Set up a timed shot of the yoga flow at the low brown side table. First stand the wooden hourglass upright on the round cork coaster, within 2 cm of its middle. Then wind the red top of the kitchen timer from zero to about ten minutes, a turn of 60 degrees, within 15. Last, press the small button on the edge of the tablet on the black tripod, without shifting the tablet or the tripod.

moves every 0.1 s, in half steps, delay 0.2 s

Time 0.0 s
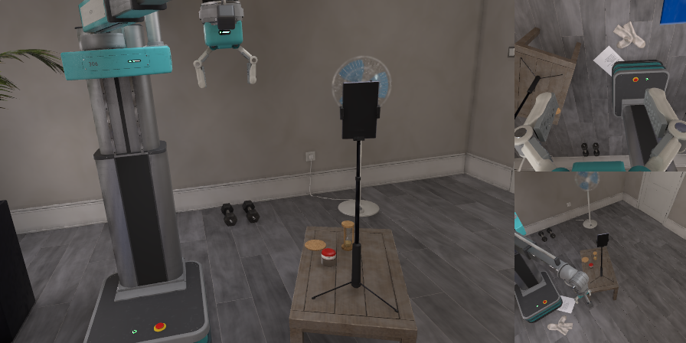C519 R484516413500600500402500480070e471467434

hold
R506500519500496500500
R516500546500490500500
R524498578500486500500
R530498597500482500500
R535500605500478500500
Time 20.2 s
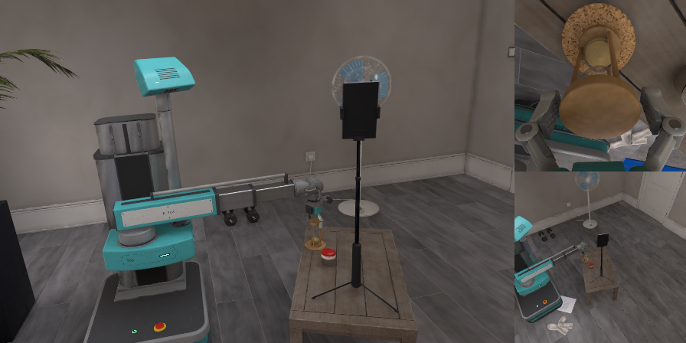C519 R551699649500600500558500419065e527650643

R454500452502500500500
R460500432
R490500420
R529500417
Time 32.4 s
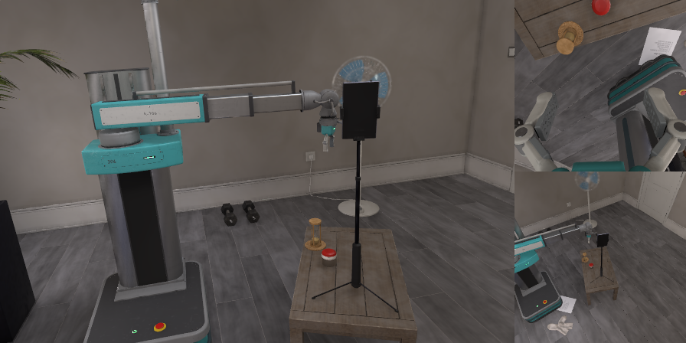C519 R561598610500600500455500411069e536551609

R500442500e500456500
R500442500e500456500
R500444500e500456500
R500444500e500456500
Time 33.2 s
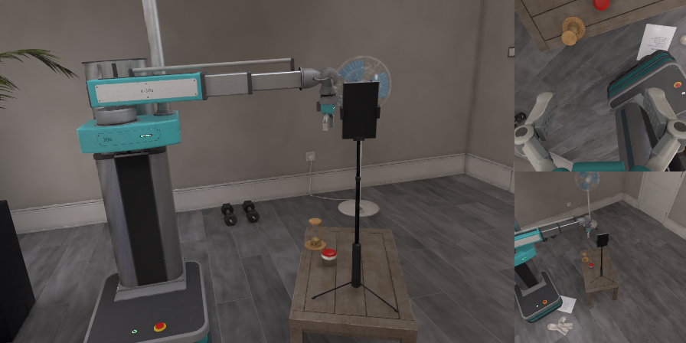C519 R561578610500600500455500411069e536531609

R500442500e500456500
R500440500e500456500
R500444500e500456500
R500444500e500456500
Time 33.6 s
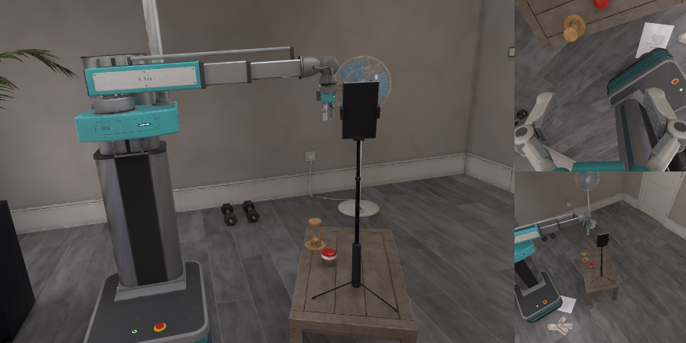C519 R561568610500600500455500411069e535521609

R500442500e500456500
R500442500e500456500
R500444500e500456500
R500440500e500456500
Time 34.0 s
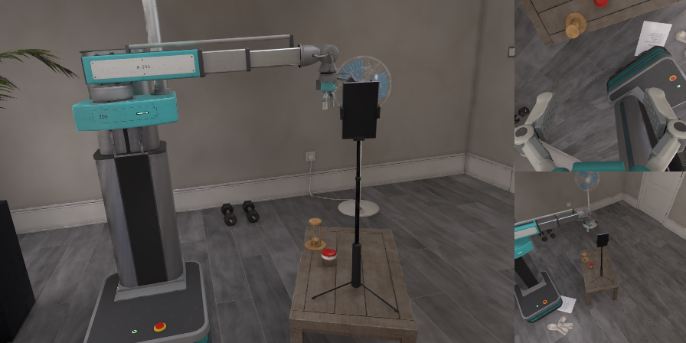C519 R561558610500600500455500411069e536511609

R500442500e500456500
R500442500e500456500
R500444500e500456500
R500442500e500456500
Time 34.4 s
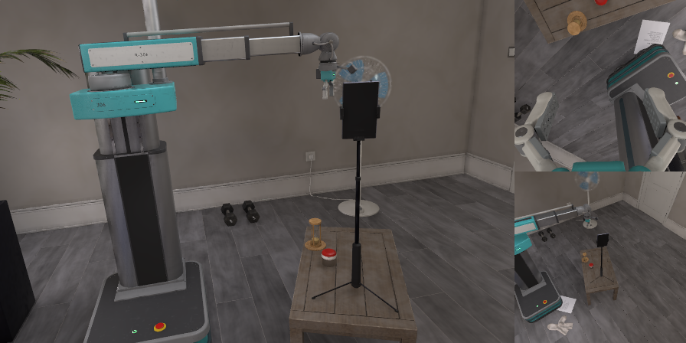C519 R561548610500600500455500411069e536501609

R500442500e500456500
R500442500e500456500
R500444500e500456500
R500442500e500456500
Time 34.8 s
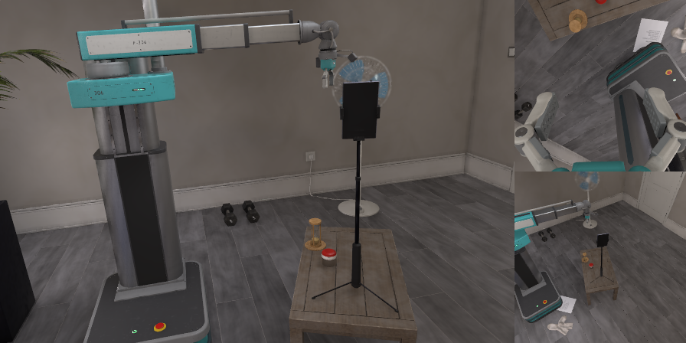C519 R561538610500600500455500411069e536491609

R500444500e500456500
R500448500e500456500
R500454500e500456500
R500464500e500464500
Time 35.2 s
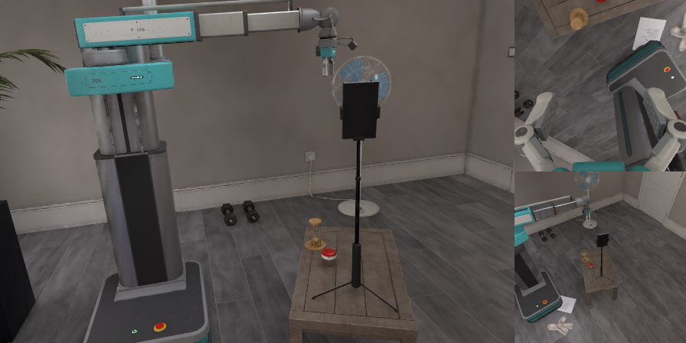C519 R561528610500600500455500411069e536481609

R498478500e500478500
R500488500e500488500
R500494500
hold
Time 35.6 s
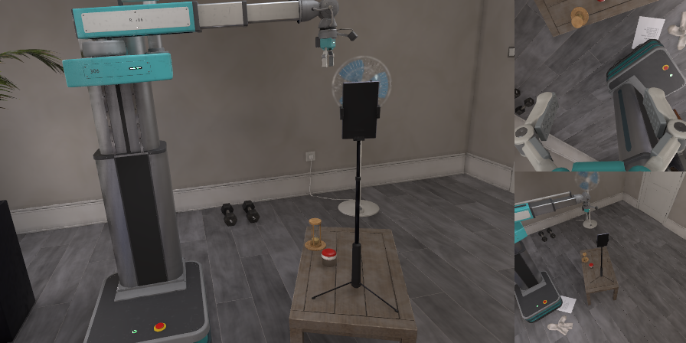C519 R561522610500600500455500411069e536473609

hold
hold
R509498475500500500460
R517498446500500500460
R526500423500500500460
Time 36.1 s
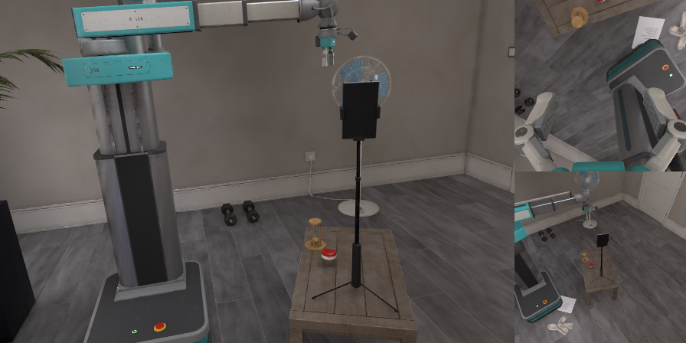C519 R561521610500600500455500411069e535472609

R529500413500500500460
R532500411500500500460
R530500409500500500460
R530500407500500500460
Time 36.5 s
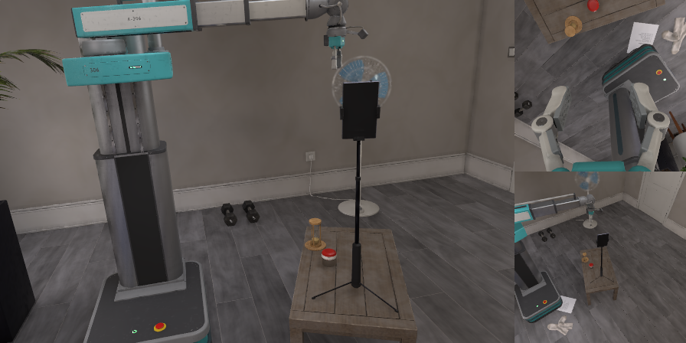C519 R566521593500600500454500411045e540472596

R530500409
R532500409
R532500409498500500500
R530500407
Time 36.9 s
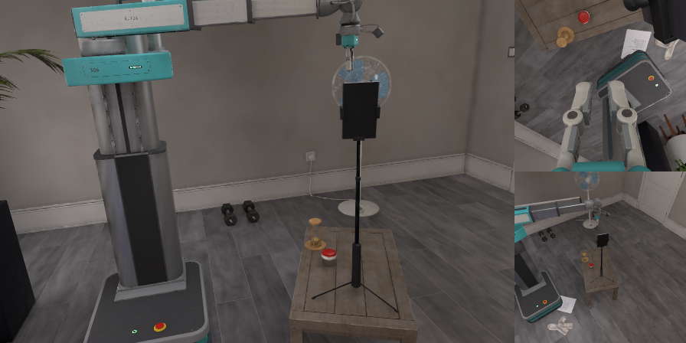C519 R573521573500600501455501411009e547472578

R530500411
R526500425
R520500440
R513500459
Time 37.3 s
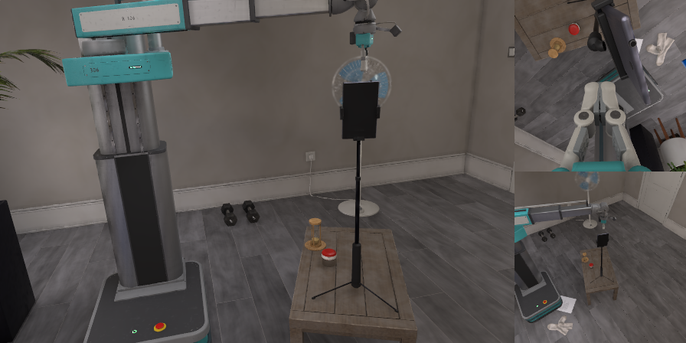C519 R579521553500600500455500411000e554472561

R508500473
R504500486
hold
hold
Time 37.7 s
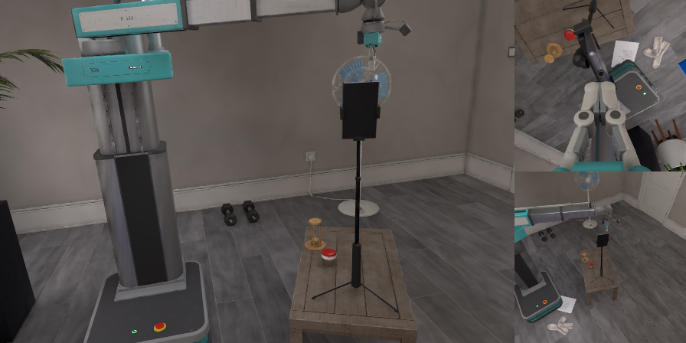C519 R582521545500600500455500411000e558472552

hold
hold
R500504500
R500518500e502518500
R500530500e502532500
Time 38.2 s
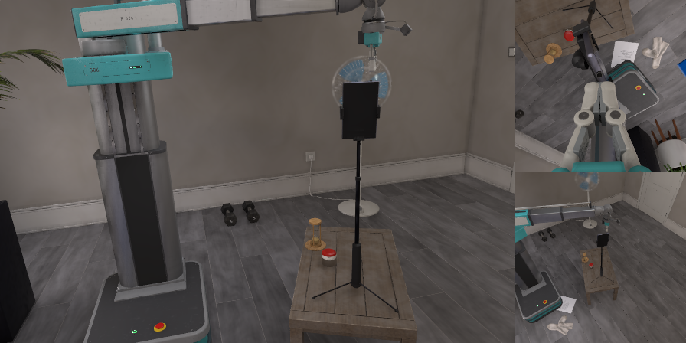C519 R582521545500600500455500411000e558472551

R500536500e500536500
R500526500e502528500
hold
R500500500
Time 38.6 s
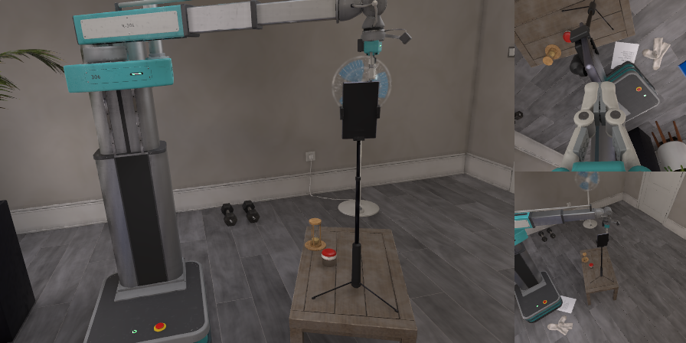C519 R582526545500600500455500411000e558478551

hold
hold
hold
R500494500
R500482500e500482500
